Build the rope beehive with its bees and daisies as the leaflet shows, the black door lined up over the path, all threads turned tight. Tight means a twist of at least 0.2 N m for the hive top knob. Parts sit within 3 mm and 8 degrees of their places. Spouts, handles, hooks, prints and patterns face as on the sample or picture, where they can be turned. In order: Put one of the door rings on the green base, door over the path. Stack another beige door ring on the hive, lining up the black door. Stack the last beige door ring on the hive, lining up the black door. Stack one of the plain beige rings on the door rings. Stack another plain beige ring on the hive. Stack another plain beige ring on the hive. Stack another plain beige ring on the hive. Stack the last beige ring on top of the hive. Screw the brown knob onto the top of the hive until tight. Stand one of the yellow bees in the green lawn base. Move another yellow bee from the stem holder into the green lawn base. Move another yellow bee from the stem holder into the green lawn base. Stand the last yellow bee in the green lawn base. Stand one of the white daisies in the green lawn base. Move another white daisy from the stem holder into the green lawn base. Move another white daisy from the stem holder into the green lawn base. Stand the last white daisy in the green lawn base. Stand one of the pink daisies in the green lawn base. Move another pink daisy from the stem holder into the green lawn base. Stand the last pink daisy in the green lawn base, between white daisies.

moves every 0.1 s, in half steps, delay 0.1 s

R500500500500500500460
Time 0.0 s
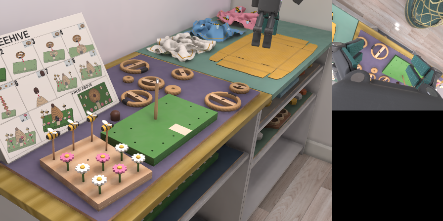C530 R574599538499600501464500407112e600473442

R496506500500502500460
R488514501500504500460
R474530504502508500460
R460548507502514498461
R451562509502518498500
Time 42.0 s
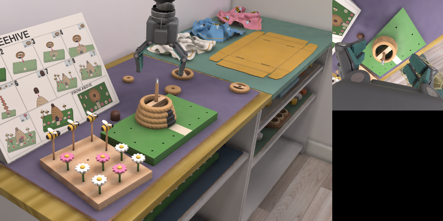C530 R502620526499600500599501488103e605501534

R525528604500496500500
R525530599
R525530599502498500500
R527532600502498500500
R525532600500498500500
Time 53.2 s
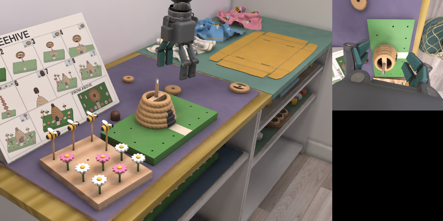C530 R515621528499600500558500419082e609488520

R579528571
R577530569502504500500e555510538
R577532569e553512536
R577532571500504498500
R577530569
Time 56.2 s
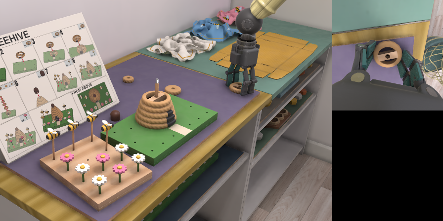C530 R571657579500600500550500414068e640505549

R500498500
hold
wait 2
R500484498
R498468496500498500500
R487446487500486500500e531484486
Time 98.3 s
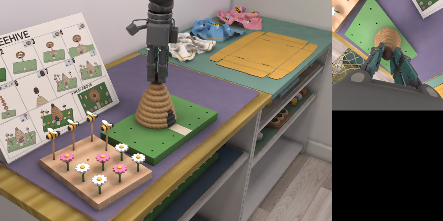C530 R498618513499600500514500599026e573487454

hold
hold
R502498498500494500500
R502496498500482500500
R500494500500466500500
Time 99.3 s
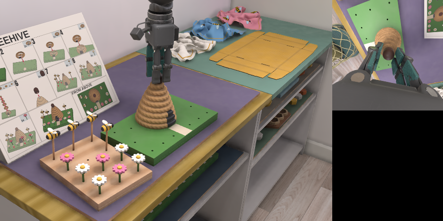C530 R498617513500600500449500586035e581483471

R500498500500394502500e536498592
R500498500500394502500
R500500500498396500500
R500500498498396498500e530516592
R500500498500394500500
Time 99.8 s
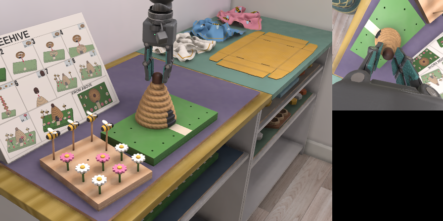C530 R498617513500600500400500504035e590484495

R500498500500394502500e530524590
R500498500500396500500
R500500500500396500500
R500500500500394500500e524540587
R500500500500394500500
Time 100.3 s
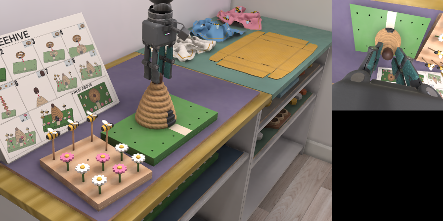C530 R498617513500600500443500418035e598492518

R500500500500396500500
R500500498500396500500e517548573
R500500498500394498500
R500500502500394498500
R500500500498396500500e512550559
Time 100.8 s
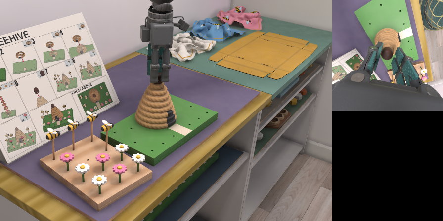C530 R498617513500600501538500408035e602505537

R500498498498396500500
R500500500500394500500e507550550
R498500498500394500500
R500500498500394500500e505548542
R500500500500394500500
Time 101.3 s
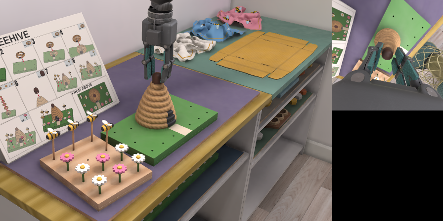C530 R498617513500600500598500482035e605518550

R500500500500394500500
R500500498500394500500e504540530
R500500498500394500500
R500500500500396500500e502538526
R500500500500398500500
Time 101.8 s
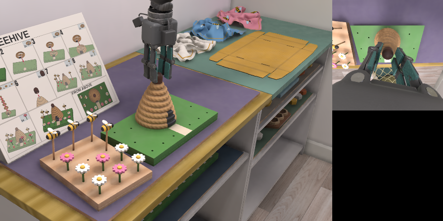C530 R498617513500600500561500579035e605528558

R500500500500408500500
R500498498500422500500e501526514
R500498498500440500500
R500500500500460500500
R500500498500480500500
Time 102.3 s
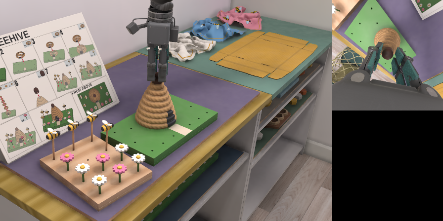C530 R498617513500600500503500600035e606534561

R502500498
hold
R500500500500500500480
hold
hold
hold
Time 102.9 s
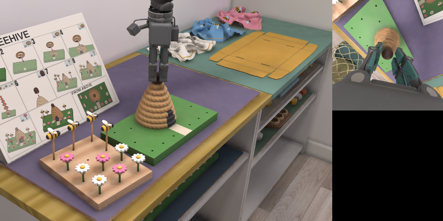C530 R498618513500600500497500600031e606534561

hold
hold
R500500500500504500500
R500504500500518500500
R500510500500534500500
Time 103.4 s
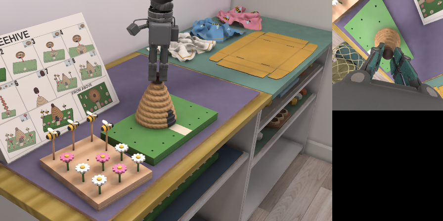C530 R498617513500600500503500600026e606534561

R500510500500554500500e498492494
R500510500500570500500e497488492
R500510500500588500500e497478486
R500510500500600500500e497472482
R500510500500606500500e496468478
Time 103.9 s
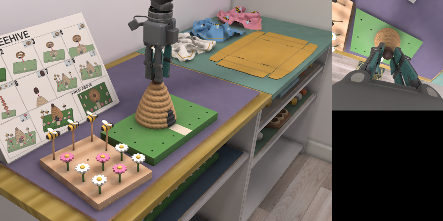C530 R498617513500600500567500575026e605528557

R500510500500606500500e496466476
R500510500500606500500e496464474
R500510500500606500500e496462470
R500510500500606500500e496460468
R500510500500606500500e494460464
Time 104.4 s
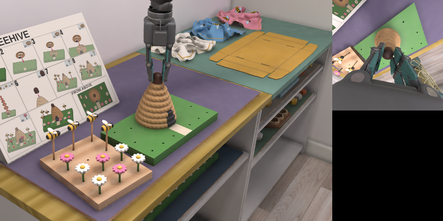C530 R498617513500600500599500486026e604518550

R502510498500606500500e493458460
R502510498500606500500e491456457
R502512498500606500500e489454453
R502512498500606500500e486454447
R502512498500606500500e484454443
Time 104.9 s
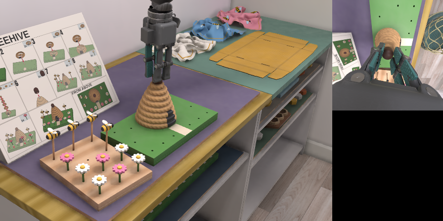C530 R498617513499600500543500410026e603506538

R502512498500606498500e482454437
R502512498500606498500e479454431
R502512498500608498500e477458427
R502512498500606498500e475460426
R502512498500606498500e472462422
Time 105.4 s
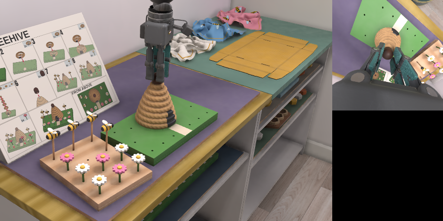C530 R498617513499600500448499414026e598493520

R502512496500606498500e470466418
R502512496500606498500e468470414
R502512496500606498500e466474410
R502512496500606498500e464478410
R502514496500606498500e462484408
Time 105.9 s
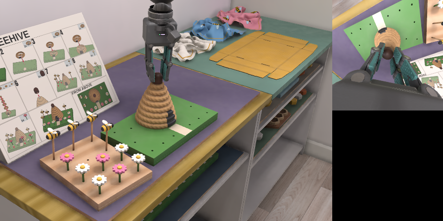C530 R498617513499600500400499496026e591485498

R502514496500604498500e462490410
R502514496500594496500e464496420
R502514496500578496500e467500430
R502514496500560496500e472502446
R502514496500544498500e477504461
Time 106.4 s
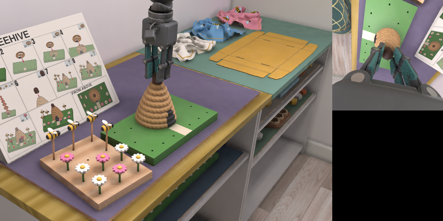C530 R498617513499600500426499568026e584483479

R502514496500532498500e482504473
R502514496500526498500e485506479
R502514496500524498500e485506481
R502514496500520498500
R502514496500512498500
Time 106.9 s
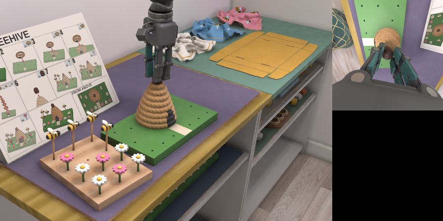C530 R498617513499600500445499583026e582483473

hold
hold
R502514496500514498500
R502514496500526498500
R502514496500530498500
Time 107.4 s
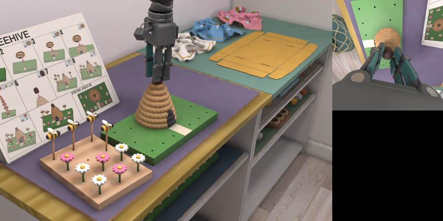C530 R498617513499600500455499589026e581483470

R502514496500530498500
R502514496500532498500
R502514498500530498500
R502514498500518498500
hold
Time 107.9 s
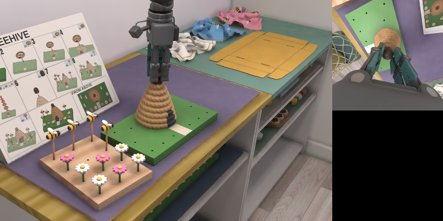C530 R498617513499600500478499598026e578484463

hold
R502514498500514498500
R502514498500526498500e487508485
R502514496500530498500
R502514498500532498500
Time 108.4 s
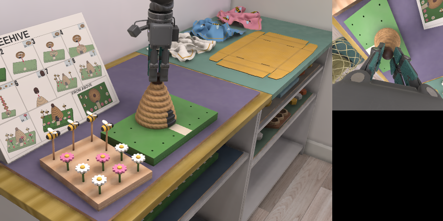C530 R498617513499600501493499600026e577485460

R502514498500532498500
R502514498500530498500
R502514498500518498500
hold
hold
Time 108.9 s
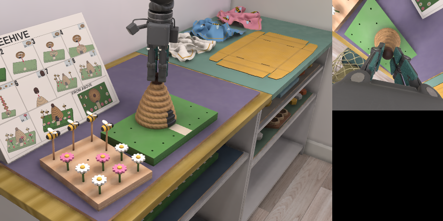C530 R498617513499600501513500599026e574486455

R502514498498514498500
R502514498498526498500
R502514498500530498500
R502514498500532498500e485510483
R502514498500532498500e492506499
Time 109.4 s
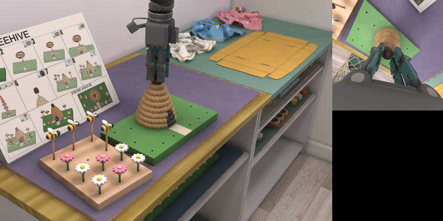C530 R498617513499600501534500594026e572487451

R502514498500530498500e497502508
R502514498498518498500
hold
hold
R502514498500500498510
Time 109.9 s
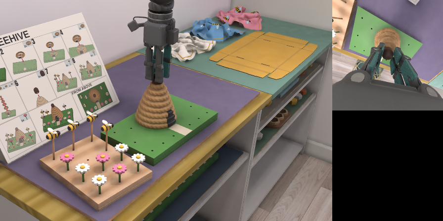C530 R498617513499600501546500589026e573487452

R502514498500500498509
hold
hold
R502494498498492500500
R500488498498476500500
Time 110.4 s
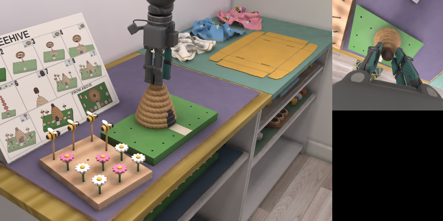C530 R498618513500600500544500590035e572487453

R500488500500456500500
R500492500500436500500
R500496500500418500500e531482570
R500500500500402500500
R500500500498402500500
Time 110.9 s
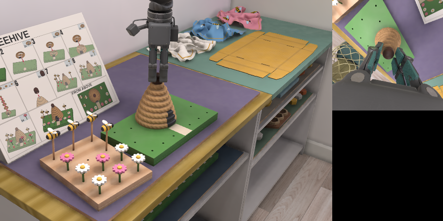C530 R498617513500600500481500598035e580483467

R500500500498412500500e534494578
R500498500500428500500
R500500500500446500500
R500500498500466500500
R500500498
